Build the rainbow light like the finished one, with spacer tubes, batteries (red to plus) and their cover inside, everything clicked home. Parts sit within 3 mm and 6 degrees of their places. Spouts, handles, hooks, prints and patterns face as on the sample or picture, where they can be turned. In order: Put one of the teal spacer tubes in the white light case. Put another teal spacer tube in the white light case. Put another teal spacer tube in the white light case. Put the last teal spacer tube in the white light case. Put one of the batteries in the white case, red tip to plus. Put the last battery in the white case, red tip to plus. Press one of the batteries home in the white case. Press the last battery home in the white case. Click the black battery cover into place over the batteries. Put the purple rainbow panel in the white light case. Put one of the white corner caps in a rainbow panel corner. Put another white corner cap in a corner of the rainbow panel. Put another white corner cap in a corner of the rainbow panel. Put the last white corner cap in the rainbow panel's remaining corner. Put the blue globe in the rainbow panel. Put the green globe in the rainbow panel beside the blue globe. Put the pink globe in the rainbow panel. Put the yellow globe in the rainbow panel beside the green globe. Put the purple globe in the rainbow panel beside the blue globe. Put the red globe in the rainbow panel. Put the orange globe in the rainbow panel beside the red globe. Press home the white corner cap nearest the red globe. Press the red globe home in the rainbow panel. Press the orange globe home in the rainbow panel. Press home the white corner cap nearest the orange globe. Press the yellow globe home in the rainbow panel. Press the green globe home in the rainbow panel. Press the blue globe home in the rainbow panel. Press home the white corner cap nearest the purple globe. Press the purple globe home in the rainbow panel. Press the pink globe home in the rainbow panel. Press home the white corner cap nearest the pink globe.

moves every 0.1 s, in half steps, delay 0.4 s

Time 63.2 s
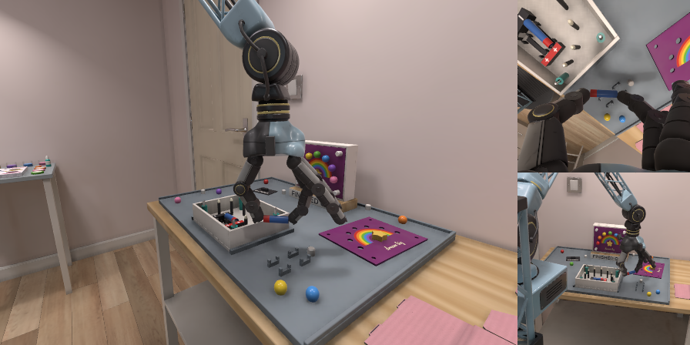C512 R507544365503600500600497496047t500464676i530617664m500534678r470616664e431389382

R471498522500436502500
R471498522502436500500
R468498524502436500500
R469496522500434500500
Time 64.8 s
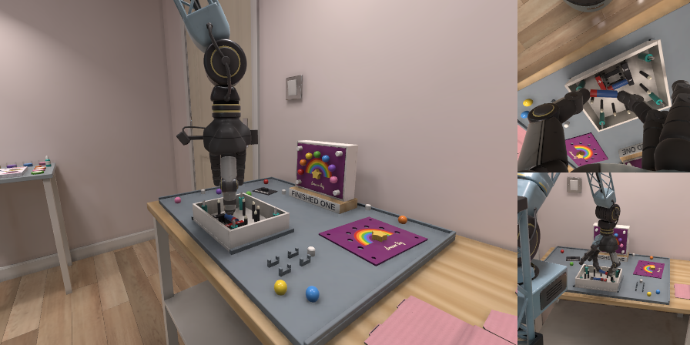C512 R482544383499600503475497597047t500464676i530617664m500534678r470616664e428374365

R490508506500480500500
R495508505500488500500
R497506503500494500500
hold
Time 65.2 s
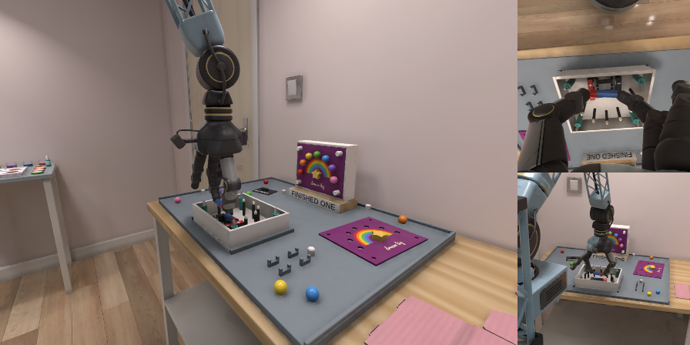C512 R478545386499600503446497584047t500464676i530617664m500534678r470616664e429374363

hold
hold
hold
hold
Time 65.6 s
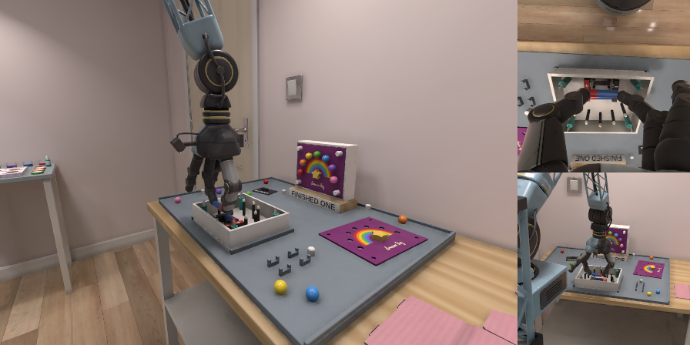C512 R477547387499600502441497581047t500464676i530617664m500534678r470616664e430375363

R502508498500498500500
R503516497
R503524497
R502526498
R500524500
R500518500
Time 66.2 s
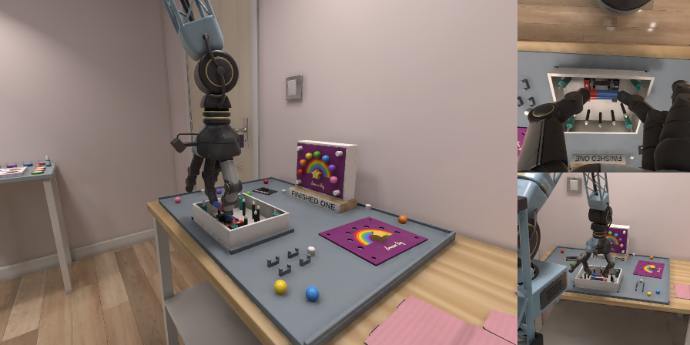C512 R477547387498600502441497580047t500464676i530617664m500534678r470616664e431377363

R500510500
R500506500
hold
hold
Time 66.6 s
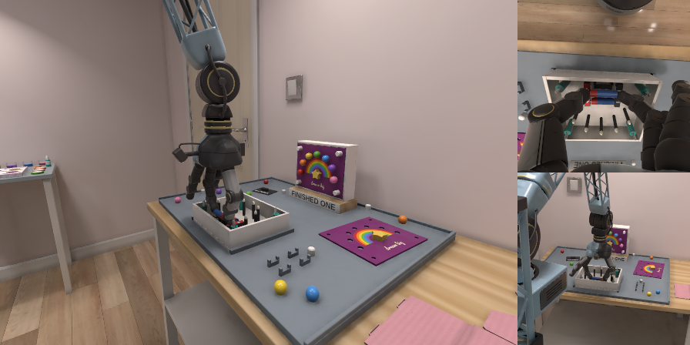C512 R478552387498600502441497580047t500464676i530617664m500534678r470616664e433380364

hold
Rt500501500m500499500
Rt500501500m500499500
Rt500499500m500501500
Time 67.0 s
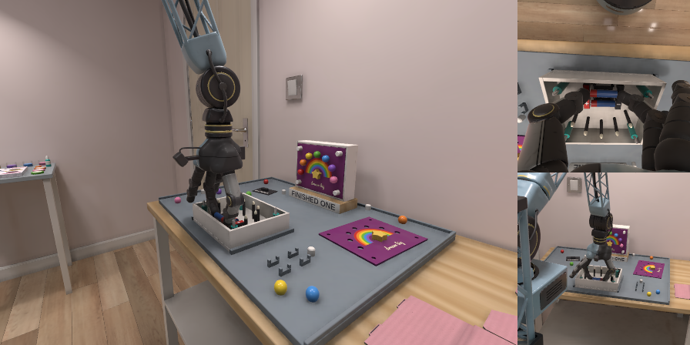C512 R478554387499600502441497580047t500463676i530617664m500534678r470616664e434381364

Rt500499500
Rt500498500m500501500
Rt500498500i500503498m500503500r500503498
Rt500498500i500505496r500506495
Ri500506495r500506495
R500496500r500505495
R500490500t500499500i500503497r500504497
R500484500i500502498
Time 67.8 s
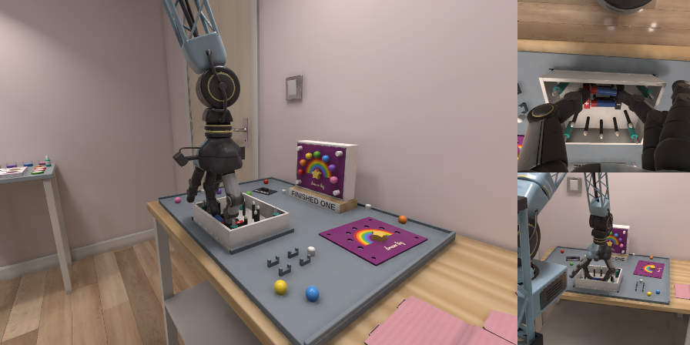C512 R478554387499600502441497580051t500462676i530619662m500536678r470618663e434381364

R500480500
R500482500
R500484500
hold
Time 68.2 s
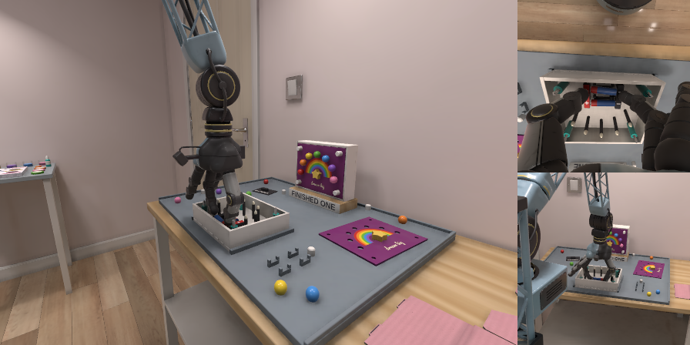C512 R478552387499600502441497580053t500461676i530623658m500537678r470624657e433379363

R500496500
hold
hold
R502498502t500503500m500497500
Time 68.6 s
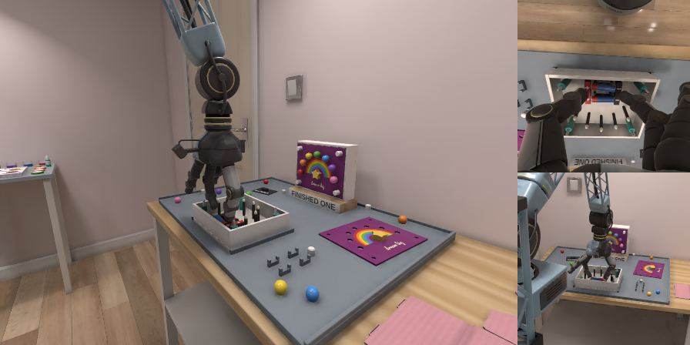C512 R478549387499600502441497580053t500461676i530624657m500537678r470624657e431377363

R503498503t500507500m500493500
R507498506t500510500m500490500
R509496508t500511500m500489500
R512496511t500511500m500489500
R514498513t500512500m500489500
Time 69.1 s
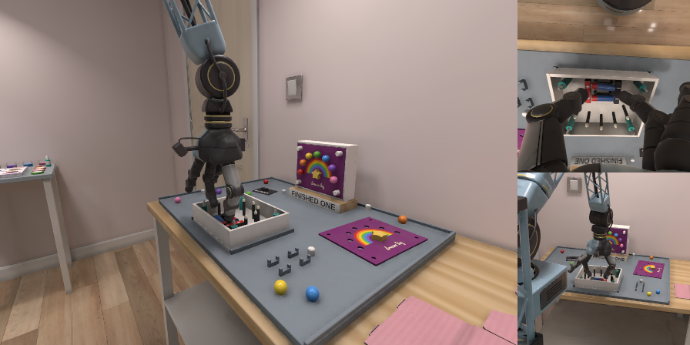C512 R478548387499600502441497580048t500463676i530624657m500535678r470624657e431377363

R515504514498500500500t500502499i500499501m500497499
R515508514t500502500i500496504m500497499r500497502
R510512510t500502500i500501500m500498500r500500499
R507514506t500504501m500497501r500501499
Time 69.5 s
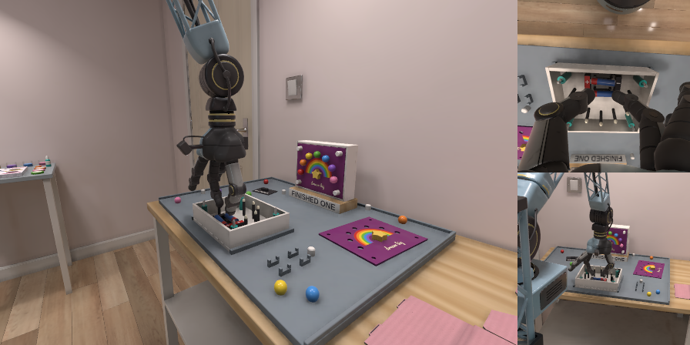C512 R480548389498600502441497580022t500476676i530624657m500521678r470624657e432378363

R504512501
R502510500t500502499i500500499m500497499r500499501
Rt500501500i500502498m500499500r500501500
R498504500t500501500i500503497
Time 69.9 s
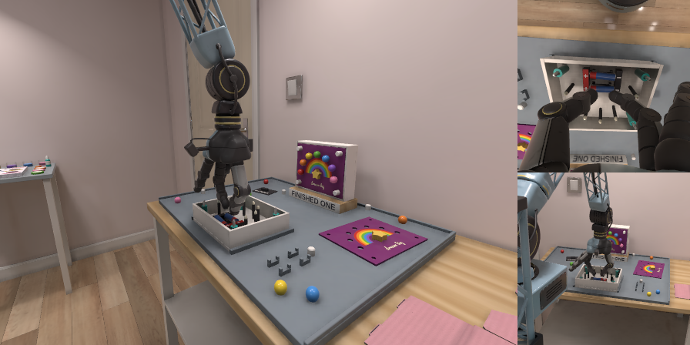C512 R483550391499600501441498580016t500479676i530623658m500518678r470623658e433380366

Ri500503497r500501499e496500509
Ri500505496
hold
Ri500503497
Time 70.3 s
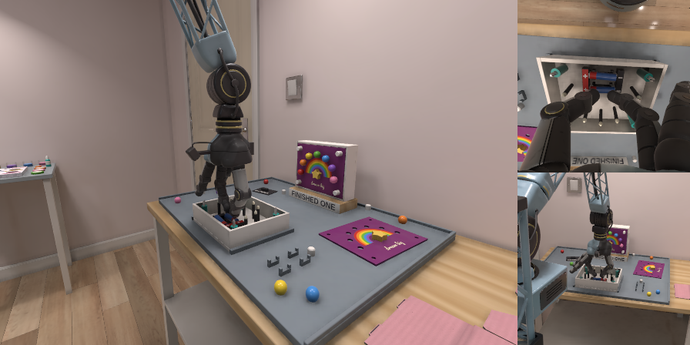C512 R483552391499600502441498580013t500481676i530621660m500517678r470624657e434382366

hold
R500504500
R500514500
R500526500
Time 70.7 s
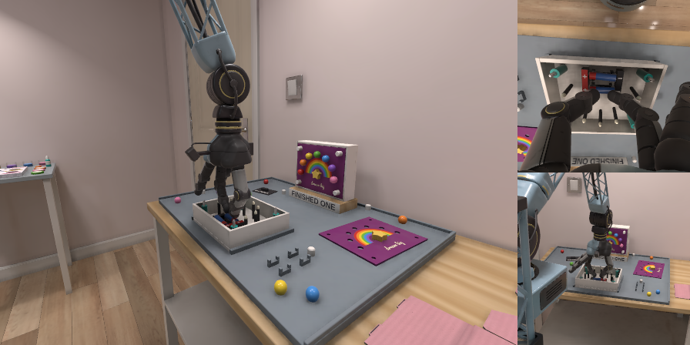C512 R483552391499600502441498580012t500481676i530625657m500517678r470624657e433382367

R500532500
R500532500
R498536502
R498536502t500500501i500498501m500497499r500499501
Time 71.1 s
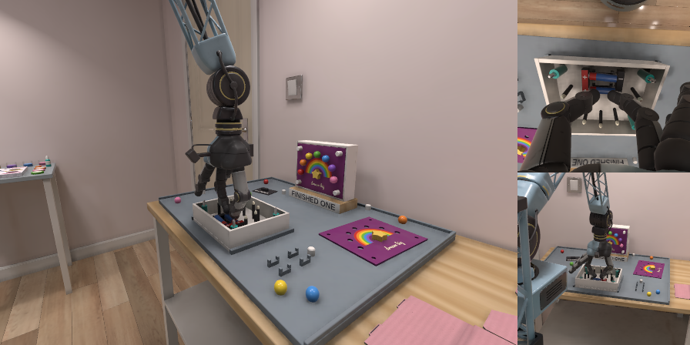C512 R483554391499600501441498580012t500481676i530625657m500517678r470624657e434383368

R498536502i500495504r500495504
R498530502i500494505r500495505
R498516502i500496503r500494505
R498502502i500496504r500494504
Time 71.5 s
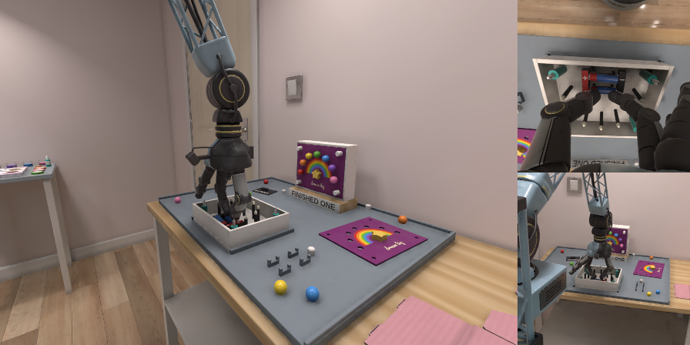C512 R483554391500600501441499581012t500482674i530624657m500518677r470624657e434384369

R498488502i500496503r500497502
R494480499r500498502
R488478491i500497502m500499500
R481486484t500499500i500510492m500501501r500508493
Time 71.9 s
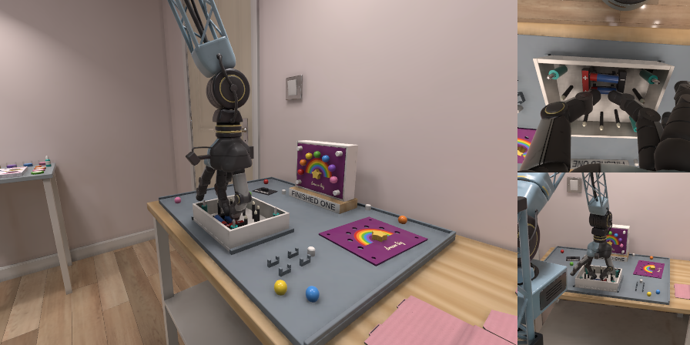C512 R483554391499600501441499581010t500483675i530618662m500516677r470617663e434383368

R476494480i500510492
R477502483
R484508488m500501501
R491516494
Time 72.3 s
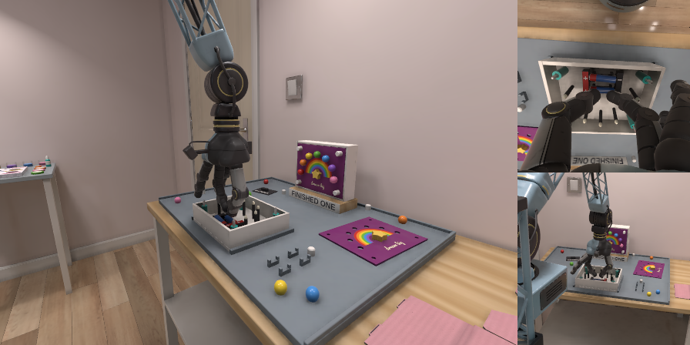C512 R481550390499600501441498580009t500482676i530617663m500515677r470617663e432380366

R497522497
R500526500
R500532500
R500532500
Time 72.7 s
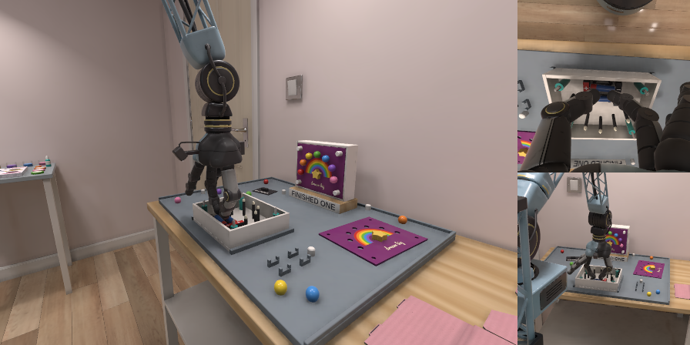C512 R477552387499600502440498580012t500481676i530625657m500517678r470624657e432379365

R498536500t500498501m500499500
R498536500t500499501i500496503m500496499r500497503
Ri500494505r500496504
R498528500i500494505m500496500r500495504
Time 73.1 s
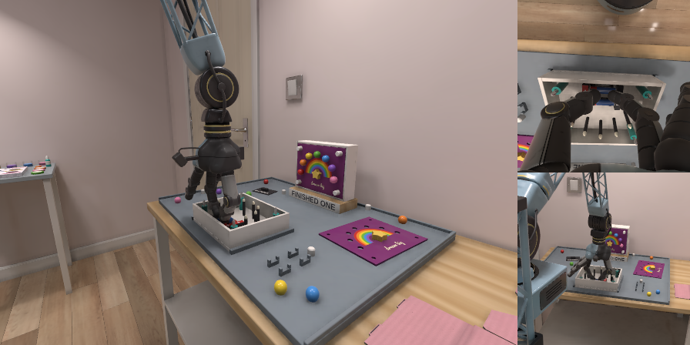C512 R477554387500600502440499580012t500483674i530625657m500518678r470624657e434381366

R498516502i500496504r500493505
R498502502i500496504r500494504
R498488500i500496503r500496503
R498484500i500499500
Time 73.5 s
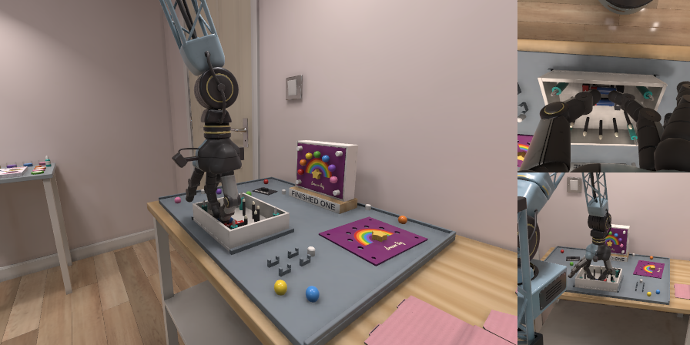C512 R477554387500600501440499580012t500483674i530620661m500518677r470621660e433381366

R500486500i500502499
Ri500499500
Rt500500501i500508493m500502501r500509493
hold
